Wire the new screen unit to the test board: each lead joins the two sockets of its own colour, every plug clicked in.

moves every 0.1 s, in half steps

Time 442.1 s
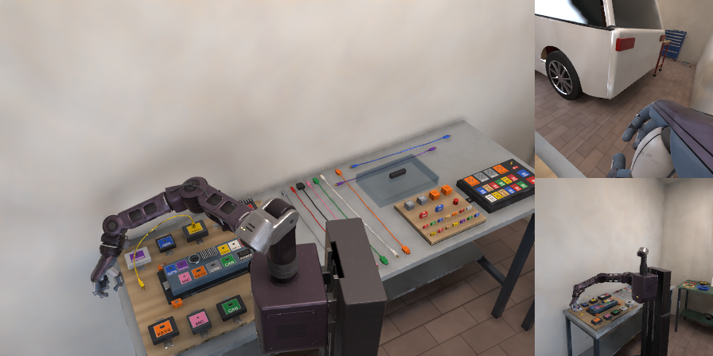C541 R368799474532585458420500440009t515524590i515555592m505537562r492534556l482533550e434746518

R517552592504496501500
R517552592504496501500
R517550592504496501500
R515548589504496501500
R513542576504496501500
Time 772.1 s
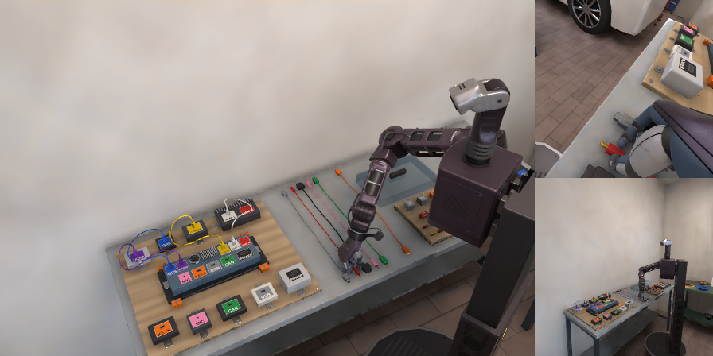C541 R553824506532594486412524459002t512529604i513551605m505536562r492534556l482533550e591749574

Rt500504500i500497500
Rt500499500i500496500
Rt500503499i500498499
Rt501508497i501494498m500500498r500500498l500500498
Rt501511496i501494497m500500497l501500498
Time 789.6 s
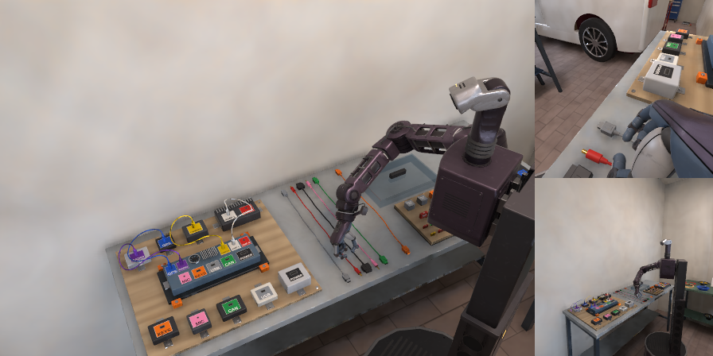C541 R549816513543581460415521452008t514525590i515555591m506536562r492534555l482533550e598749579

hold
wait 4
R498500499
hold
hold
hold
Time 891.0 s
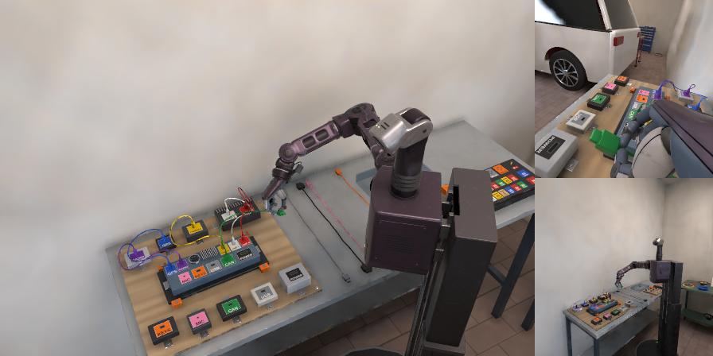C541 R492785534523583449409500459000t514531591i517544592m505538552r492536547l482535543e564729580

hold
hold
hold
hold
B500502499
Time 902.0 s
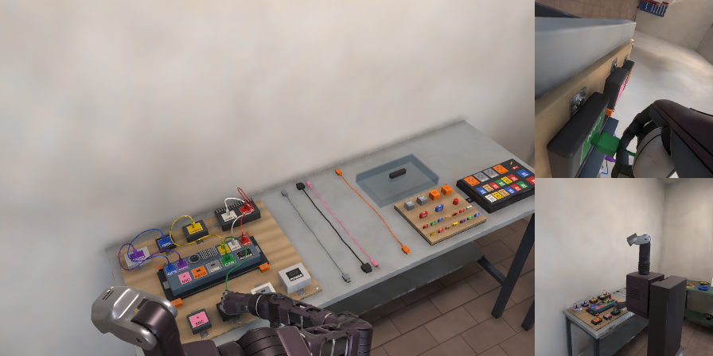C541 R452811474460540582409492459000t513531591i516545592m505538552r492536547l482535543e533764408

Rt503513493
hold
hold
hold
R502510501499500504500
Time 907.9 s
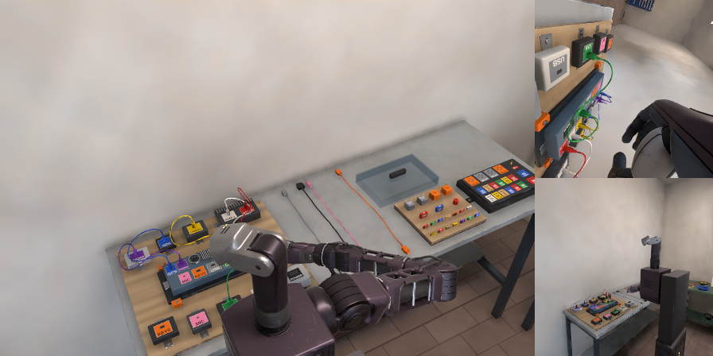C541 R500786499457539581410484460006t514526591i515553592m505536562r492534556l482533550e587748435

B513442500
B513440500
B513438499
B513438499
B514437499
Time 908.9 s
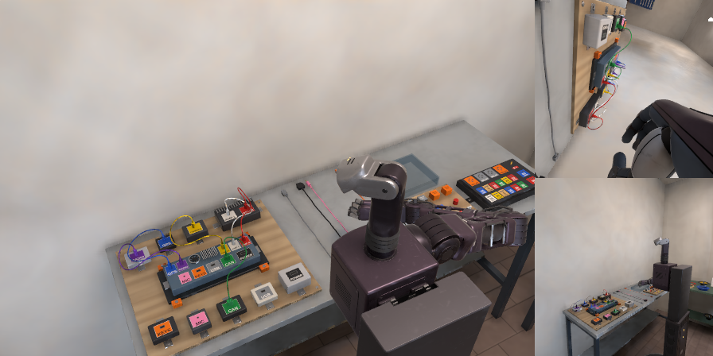C541 R558786539458539582409484461006t514526591i515553592m505536562r492534556l482533550e644748474

B513439499
B513440500
B512442500
B512443500
B512446499
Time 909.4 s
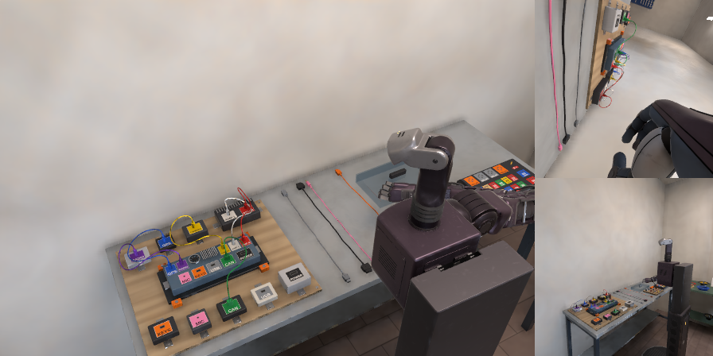C541 R585786558458539582409484461006t514526591i515553592m505536562r492534556l482533550e671748493

B511449499
B510451500
B510455500
B509458499
B508462499
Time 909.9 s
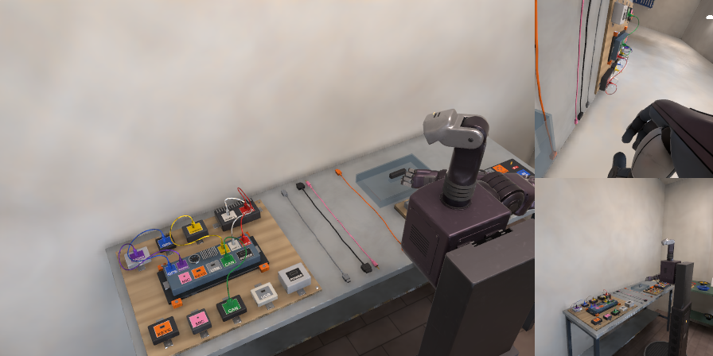C541 R605786572458540582409484461006t514526591i515553592m505536562r492534556l482533550e693748508

B508465500
B507470500
B506474500
B504478500
B504482500
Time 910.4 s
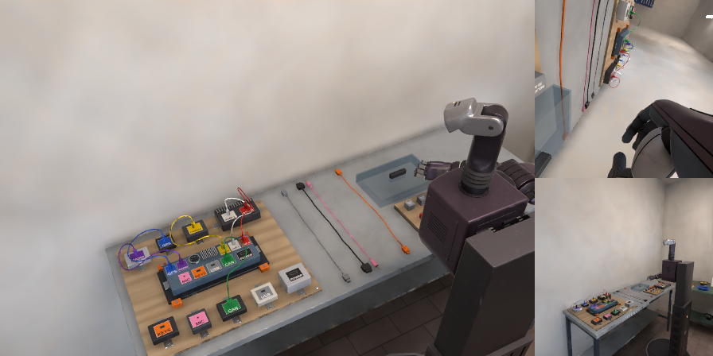C541 R618786581458540582409484461006t514526591i515553592m505536562r492534556l482533550e706748517

B503487500
B502491500
hold
hold
hold
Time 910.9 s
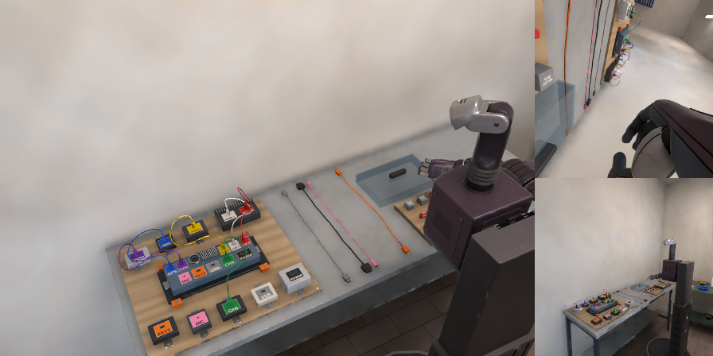C541 R620786583458539582409484461006t514526591i515553592m505536562r492534556l482533550e709748519

hold
hold
R485502487491500495500
R473504472480498491500
R464504463472498489500
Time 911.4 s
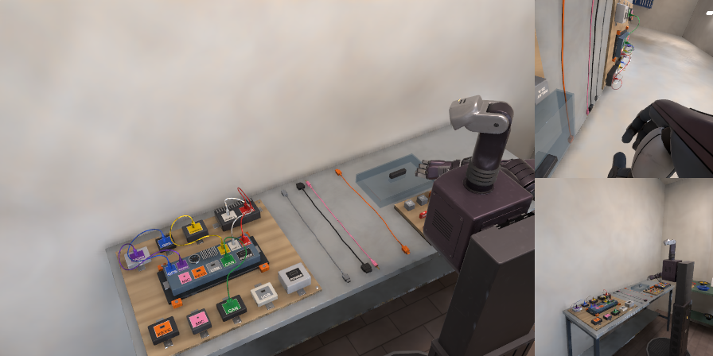C541 R617786580459547578409484462006t514526591i515553592m505536562r492534556l482533550e709745522

R464506461470500488500
R464508461469500486500
R461510458467498485500e475458553
R460510455466498483500
R455512450461498483500
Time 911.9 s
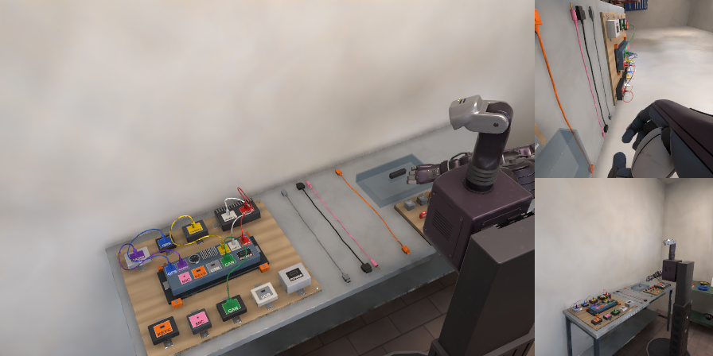C541 R608789569466571562407485466006t514526591i515553592m505536562r492534556l482533550e704735535

R455510450461498483500
R453512451461498483500
R453512451462498481500
R453512451462498481500
R453510451461498483500
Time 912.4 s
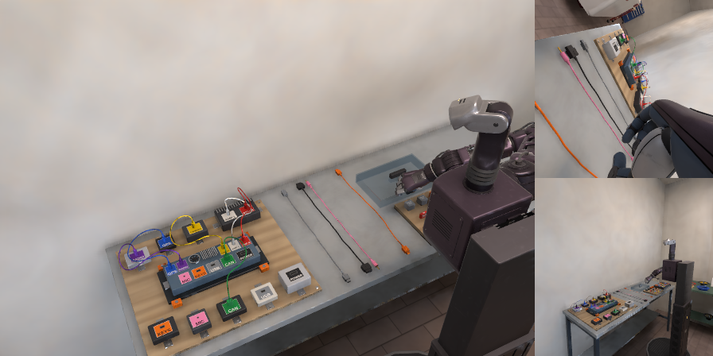C541 R598792557477591535406488469006t514526591i515553592m505536562r492534556l482533550e692731547

R452510453461500483500
R452512453461500483500
R452512453461500483500
R454514454461498483500
R453514451461498483500
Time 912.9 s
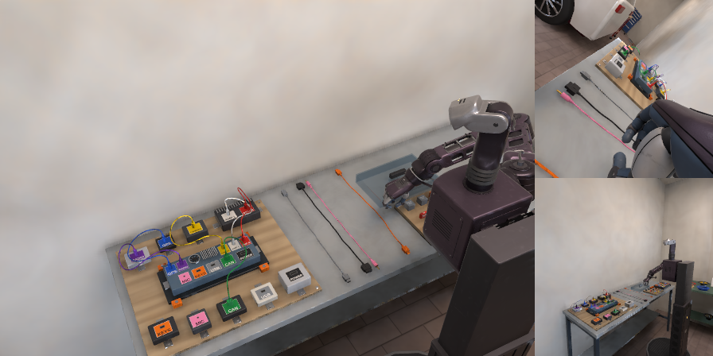C541 R587795544491600503404492472006t514526591i515553592m505536562r492534556l482533550e676730557

R452514453463500484500
R452514453461500483500
R454514454461500483500
R455514452461500485500
R455516452463500486500
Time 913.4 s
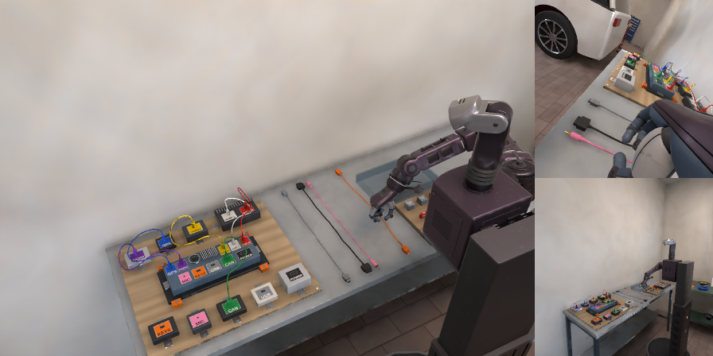C541 R576799532504595470404496474006t514526591i515553592m505536562r492534556l482533550e659734561

R453518451463498484500
R454528454463498484500
R460554460469500486500e440560483
R470574469476500490500e451566476
R485580482e468560475
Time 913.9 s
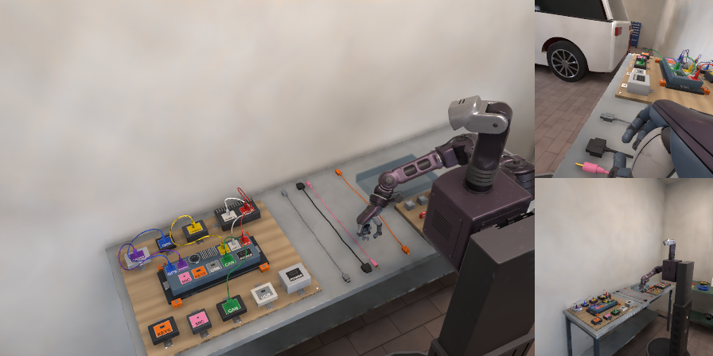C541 R567810522515583446404500473006t514526591i515553592m505536562r492534556l482533550e644747558

R496566494496500499500e484544478
R501538498
R500514500
hold
hold
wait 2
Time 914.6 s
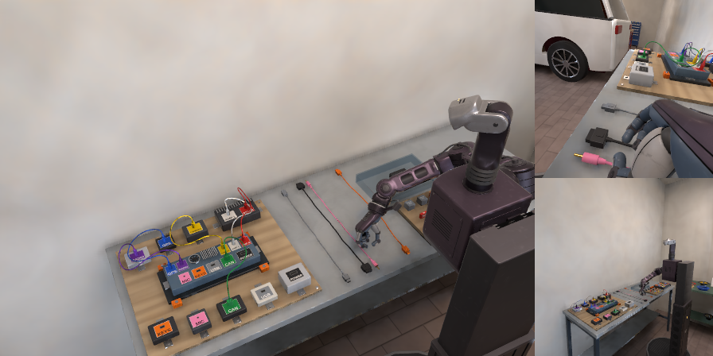C541 R567816521515583446404500473006t514526591i515553592m505536562r492534556l482533550e642753555

hold
R499500497
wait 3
R500512494504494501500t500499500i500502500
R502522488508488502500
R504530482511484504500
R504532482511482504500
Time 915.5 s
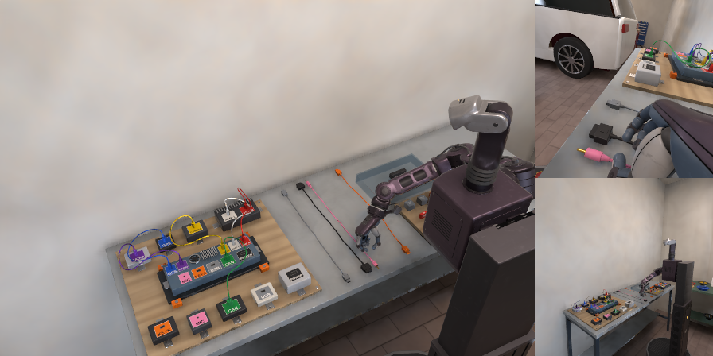C541 R567820519517585451406500467008t514525591i515554592m505536562r492534556l482533550e640754554

R506536481508486502500
R506534481504492501500
R507530485
R504522489
R502514492
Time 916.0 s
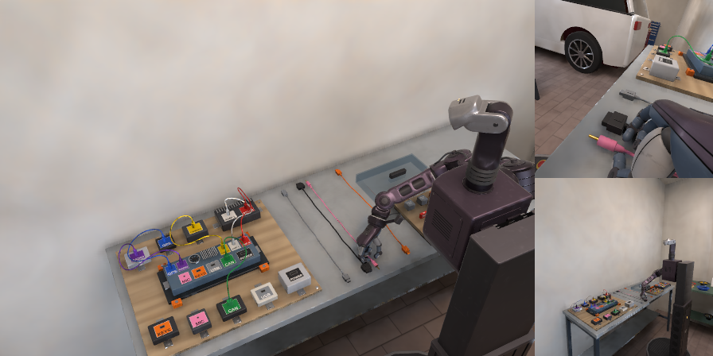C541 R569827516519587455408500461008t514525591i515555592m505536562r492534556l482533550e639758551

hold
hold
hold
Rt500505499i500495500
hold
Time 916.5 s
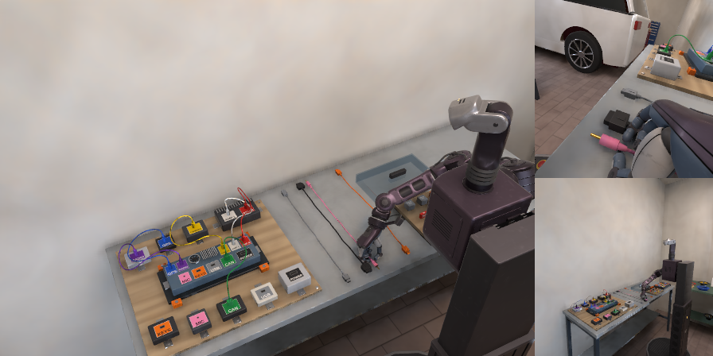C541 R569828515519587455408500461007t514526591i515554592m505536562r492534556l482533550e639759551

Ri500495500
Ri501495500
Ri501495500
Rt501502501i501495500
Rt500503500i500495499
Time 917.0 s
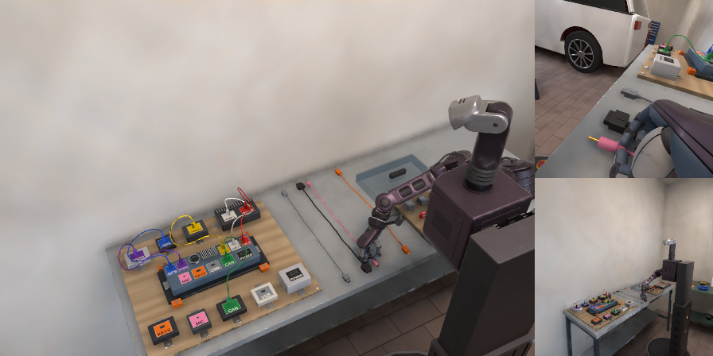C541 R569828516519587455408500461000t514530590i516546592m505536562r492534556l482533550e639759551

Rt500501499i500498498
Rt501505496i501494496m500500498r500500498l500500498
Rt502510494i502491494m500500497
Rt502511493i502490493r500500497l501500498
Rt501512493i502489493m500500497l501500498
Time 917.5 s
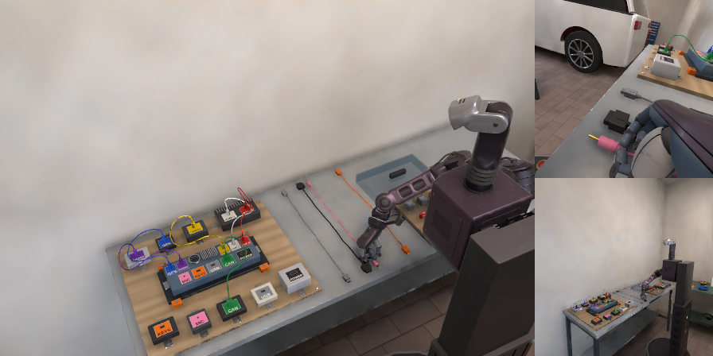C541 R569828516519587455408500461000t515530590i516545592m505537560r492534553l482533548e639759551

Rr500500498
Rm500500497r500500498l500500498
Rt502512494r500500498l500500498
hold
R500496500m500500498r500500498l500500498
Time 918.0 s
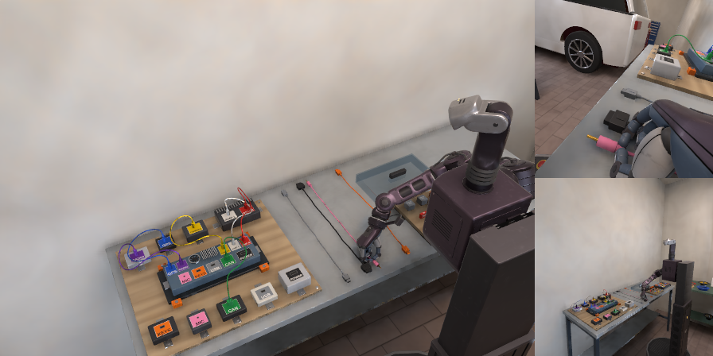C541 R569828515519587455408500461000t514531590i517546592m505537556r492534551l482533545e639759551

R500492500
R498490499
R498490499i502488492m500501498r500501498l500501499
R500490500
R500492500
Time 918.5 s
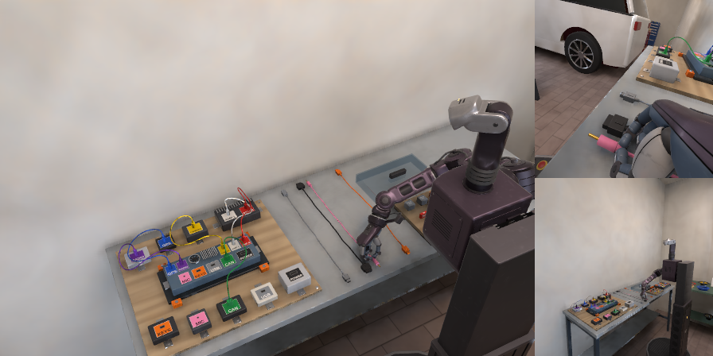C541 R569825516519587455408500461000t514531590i516545592m505537553r492535548l482534544e639757552

hold
Rr499501499l500501499
hold
hold
R501474498502500501500
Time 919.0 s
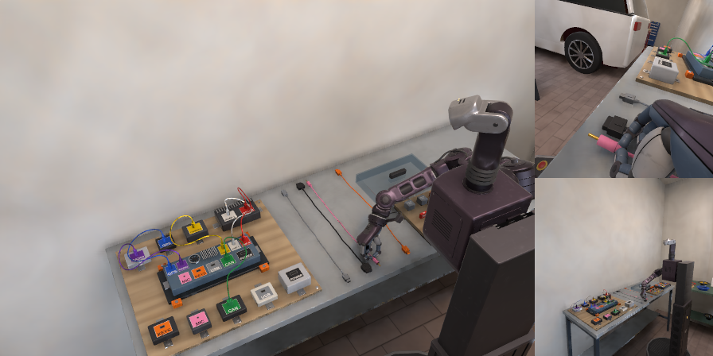C541 R569825516519587455408500461000t514531590i516545592m505538553r491535547l482535543e639757552

R500444500503498503500e509458524
R496418507510496507500e509438532
R494404513515492513500e510424535
R492390518522490517500
R491384520525488521500
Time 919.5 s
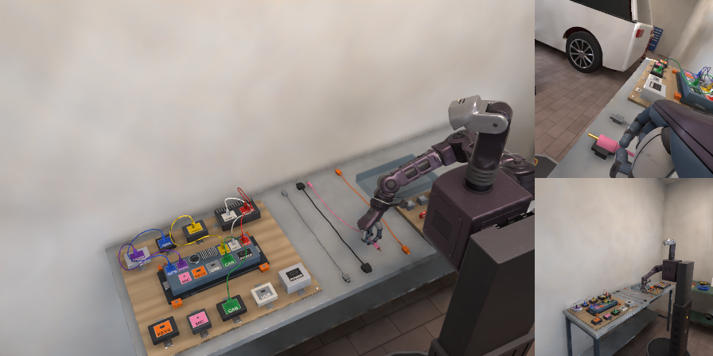C541 R568805518514593465410497456000t514531590i516545592m505538553r491536547l482535543e642742560

R491382522526486523500
R491382522526486523500
R491380522526486523500e517416512
R491380522527486521500e518418508
R489382522527486521500
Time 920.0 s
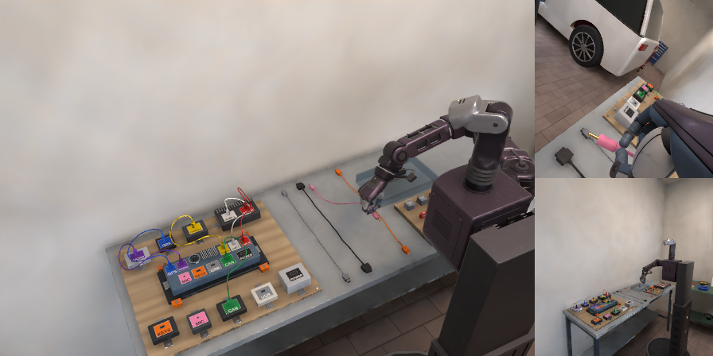C541 R565776525497599488417491445000t514531590i516545592m505538553r491536547l482535543e646722563

R489384522526486523500e517432499
R491386522526486523500e520430496
R491384522526486523500
R491384522527488521500
R491386522527488521500
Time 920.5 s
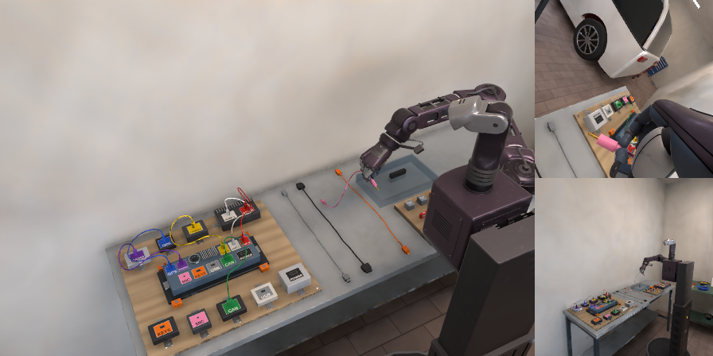C541 R562747532478597510426490434000t515531590i516545592m505538553r491536547l482535543e651706562

R491386522526488523500
R491384522526486523500e512456489
R491384520523488520500e506454487
R493384517520490517500e500452485
R493382508513494511500t501510495i502491495r500501500e495450484
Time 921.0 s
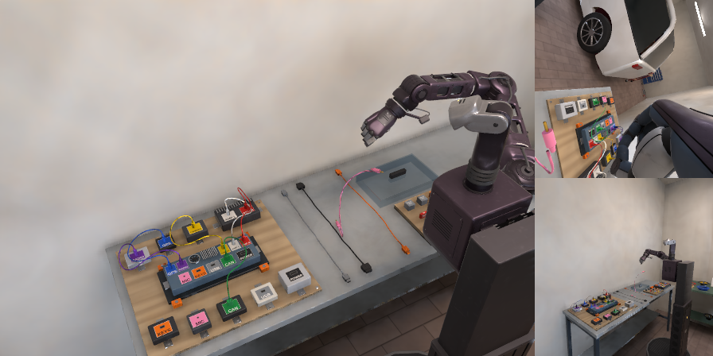C541 R560721537462589525434492425000t515534589i516542590m505538553r491536547l482535543e653694560

R497384503e487450483
R498412499e486460485
R498456499t501511494i502490494
hold
Ri502490493
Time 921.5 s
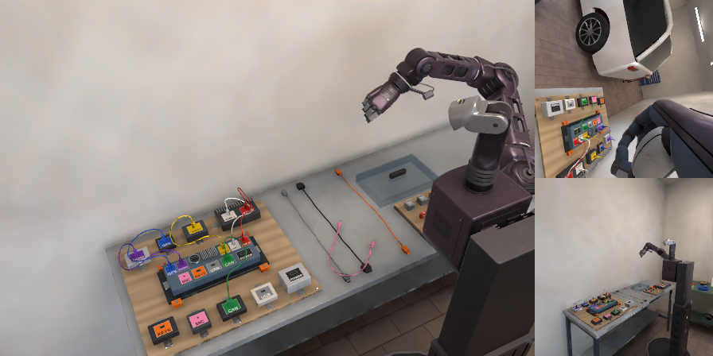C541 R559700538458587527436493424000t515534590i516541591m505538553r491536547l482535542e651687557

Rt501509495i502492495m500501498r500501499l500501499
R499500497t500503498i500498498r500501498
Rt500501499i500499499m500500499r500500499l500500501
Rt500499500i500501500m500500502r500499501
R500498500t500495500i500507501m500499503r500499503l501498504
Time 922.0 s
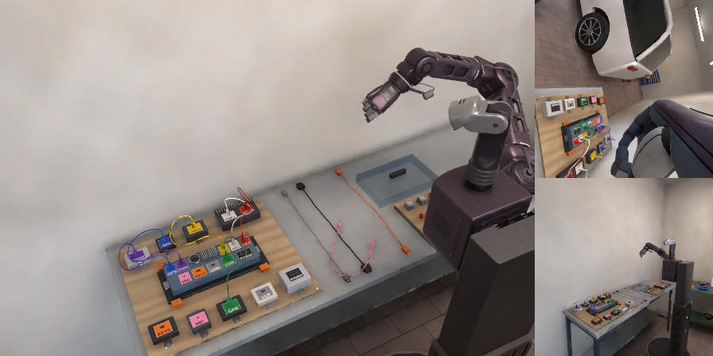C541 R559700538458587527436493424000t515533590i516543591m505538552r492536546l481535543e651687557

R500496500t500491501i499512501m500498510r500497508l501497505
Rt500492500i499511500m500499508r500498507l500499503
R499500497m500499506l500500502
Rt500498500m500500503l500500501
Rr500500502
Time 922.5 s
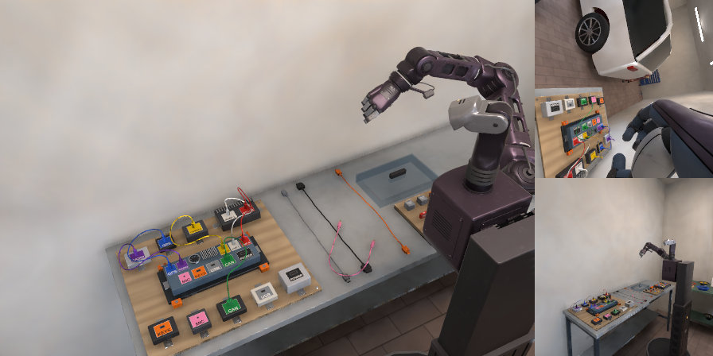C541 R560700538458587527436493424009t515524590i515555591m505536562r492534555l482533548e651687557

Rt500501500i500499500l500500501
Rt500501500l500500501
R499494497l500500501
R498482499l501500502e498480499
R498464499l501500501e500462500
R499450497e500450500
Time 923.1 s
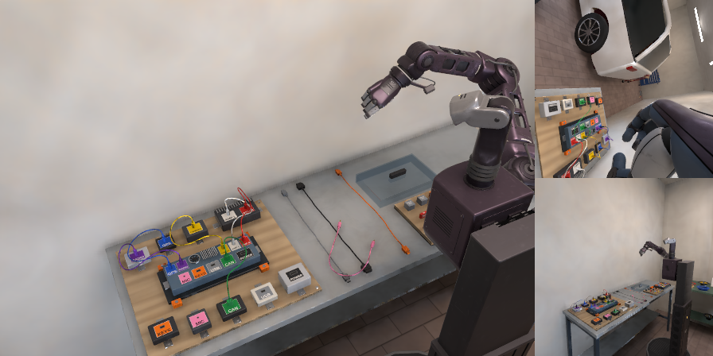C541 R559695538458587527436493424008t515525590i515554591m505536563r492534556l482533550e651683557

R499444497e498448499
R499446497e498450499
R498452499e498452499
R500456500e500454500
R501464498e502456501
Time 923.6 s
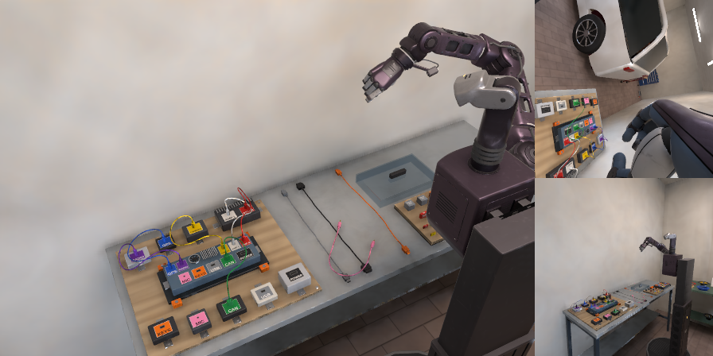C541 R559682538458587527436493424008t515525590i515554591m505536563r492534556l482533550e651671556

R499478497e503468503
hold
hold
R500500500
hold
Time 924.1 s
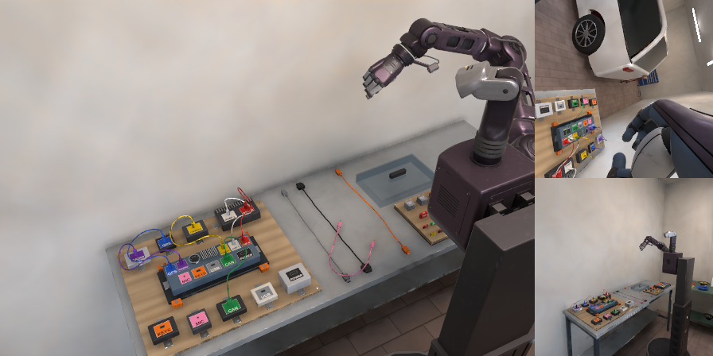C541 R559680538458587527436493424008t515525590i515554591m505536563r492534556l482533550e651667557

hold
R499500497
B501501504
B502504511
B504507520
B506510529
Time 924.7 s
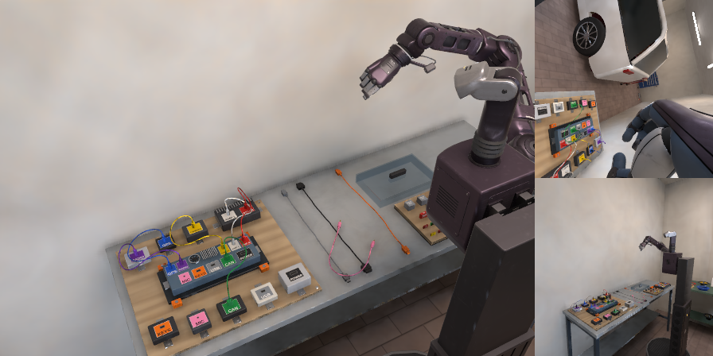C541 R556680537457586526438493422008t515525590i515554591m505536563r492534556l482533550e646667558

B507513537
B509516544
B510519550
B511521557
B512523563
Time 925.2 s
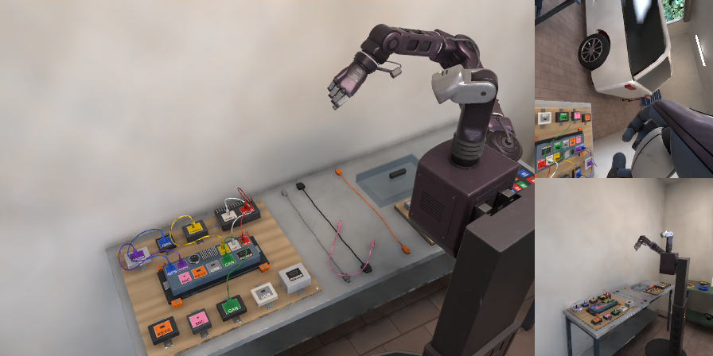C541 R532680526453586518452493412008t515525590i515554591m505536563r492534556l482533550e618667562

B513524568
B513526573
B514528577
B514529578
B514530580
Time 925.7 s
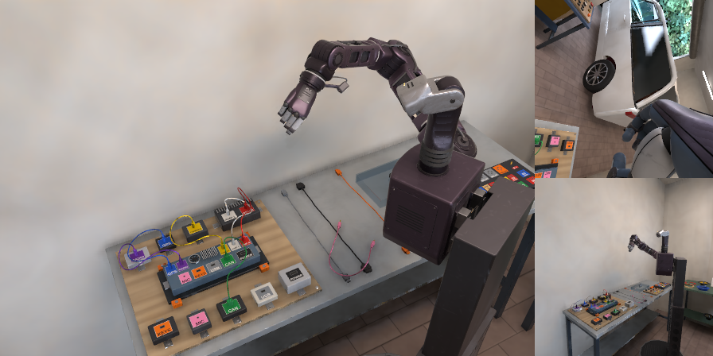C541 R499680500450587505478493403008t515525590i515554591m505536563r492534556l482533550e572667559

B515530583
B515530585
B515530582
B515530581
B515529579
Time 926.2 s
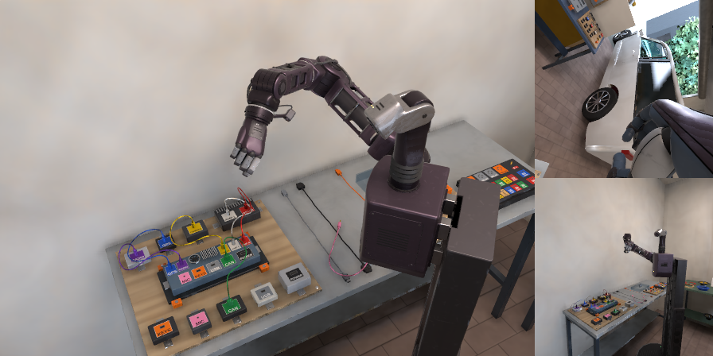C541 R472680461451587489509493401008t515525590i515554591m505536563r492534556l482533550e523667540

B514527576
B513527573
B512525568
B512522562
B511520557
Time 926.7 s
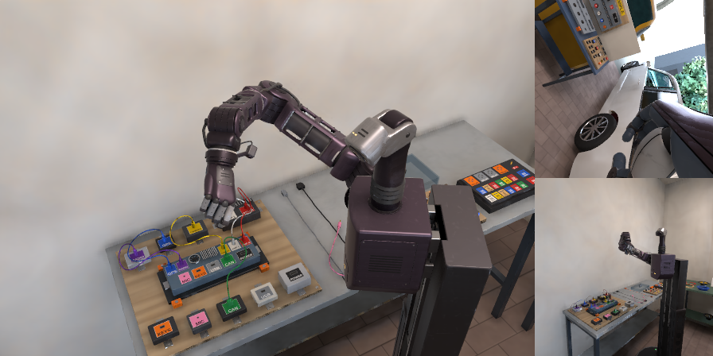C541 R460680423456587477535493407008t515525590i515554591m505536563r492534556l482533550e489667512

B510518551
B508516544
B507513536
B506510528
B504507520
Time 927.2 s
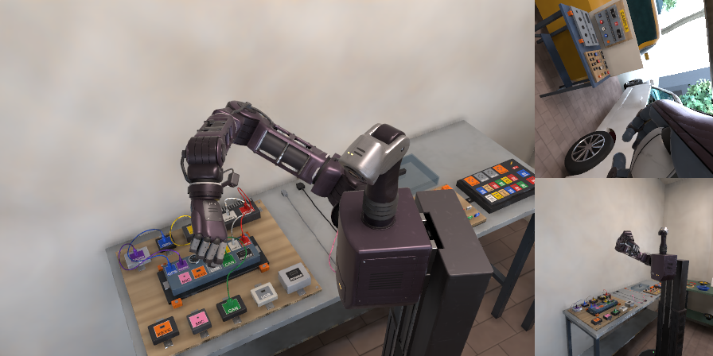C541 R458680400460587470549493413008t515525590i515554591m505536563r492534556l482533550e472667493

B502504512
hold
hold
hold
hold
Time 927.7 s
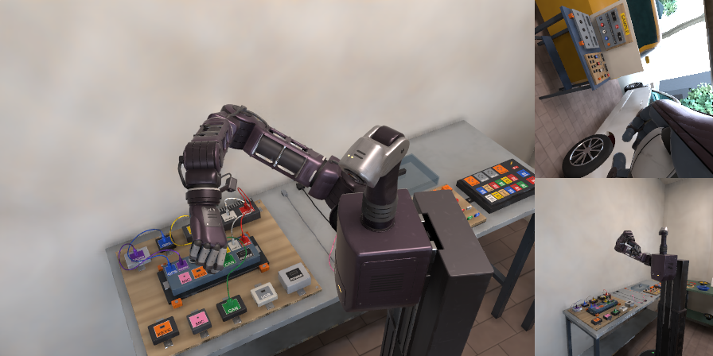C541 R458680397460587469551493414008t515525590i515554591m505536563r492534556l482533550e470667490

hold
hold
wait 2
R500502500
R495506509501498503500
R486514523500496506500
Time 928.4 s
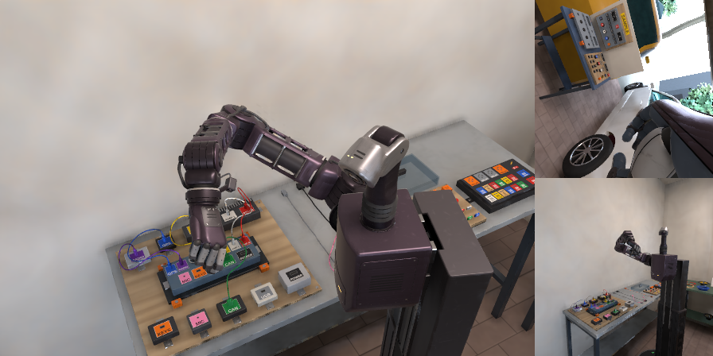C541 R457680398460586469551493414008t515525590i515554591m505536563r492534556l482533550e470667490

R476522541500494513500e509520538
R467532557501492515500e515524551
R462542574502488520500e522532564
R461552588503484524500e529542574
R462564603504482527500e540550584
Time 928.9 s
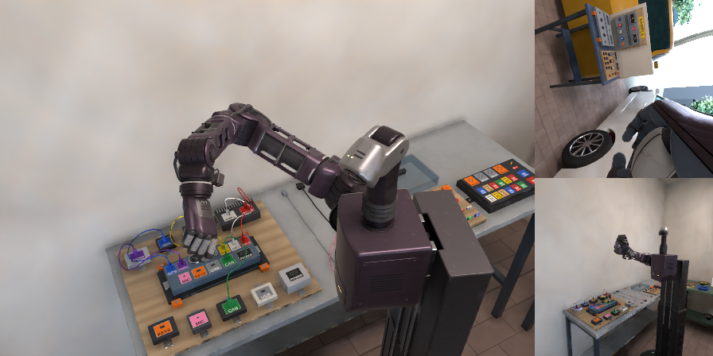C541 R449688413451580466559502419008t515525590i515554591m505536563r492534556l482533550e474674503

R470574614506482527500e553552589
R479584624507480530500e567554591
R492592628507476530500e582558592
R505610634510476528500e596562588
R519640645516478522500e610564582
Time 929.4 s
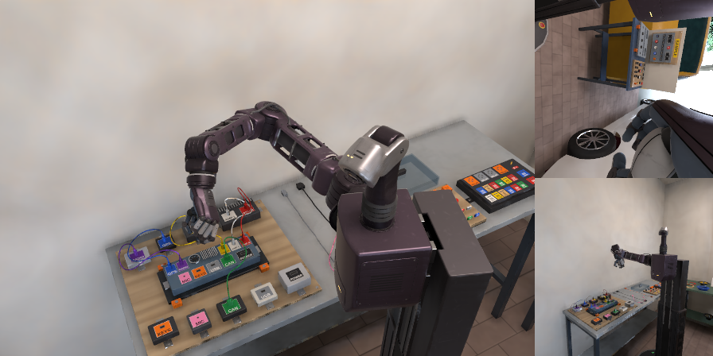C541 R445709443440569459570521431008t515525590i515554591m505536563r492534556l482533550e492689526

R539686660529486507500
R568730673544496487500
R602746674555504467500
R635736674563506453500
R665702667567506448500
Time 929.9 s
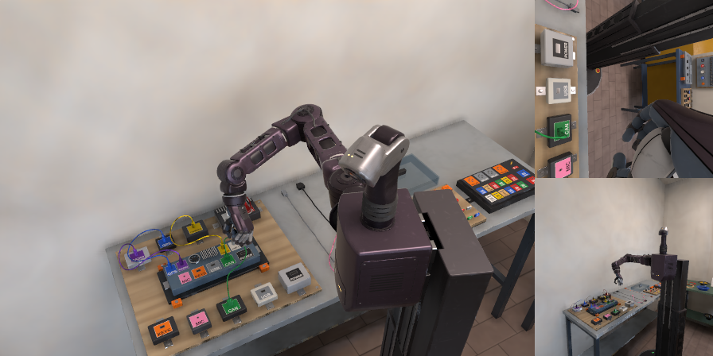C541 R464762485452586483577532444008t515525590i515554591m505536563r492534556l482533550e519701538

R687664663568502446500
R698620654563498447500
R701580645557492447500
R694546630552490450500
R674516611546488456500
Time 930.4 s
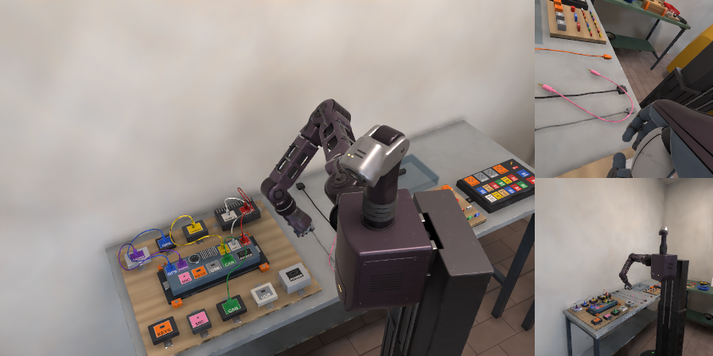C541 R513790524493595529590519461008t515525590i515554591m505536563r492534556l482533550e534698540

R652496595540486460500
R626484578533486464500e513472498
R598480561526490473500
R568480543519492481500
R541486524513494487500
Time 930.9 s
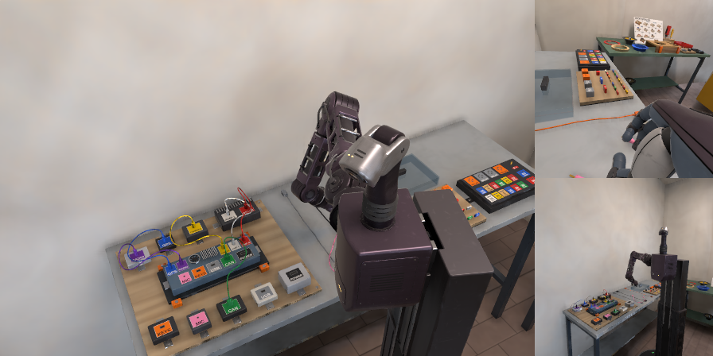C541 R542787542512585551596503472008t515525590i515554591m505536563r492534556l482533550e539692539

R518494510
hold
hold
hold
hold
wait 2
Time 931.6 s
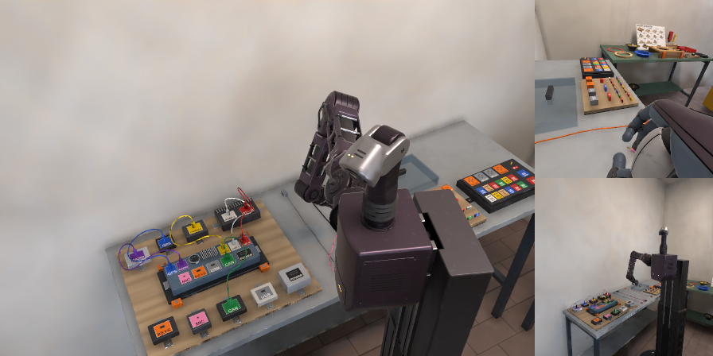C541 R546785544514583554597500474008t515525590i515554591m505536563r492534556l482533550e539692539

R499500496
hold
hold
hold
R496528505
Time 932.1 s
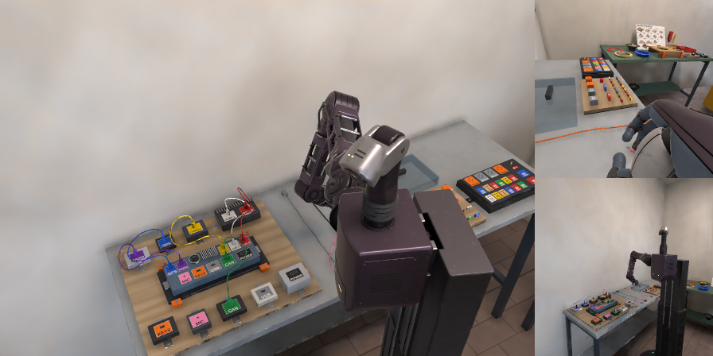C541 R546785544514583554597500474008t515525590i515554591m505536563r492534556l482533550e539692539

R492556512
R490584518
R488596517
R492604512
R494602506
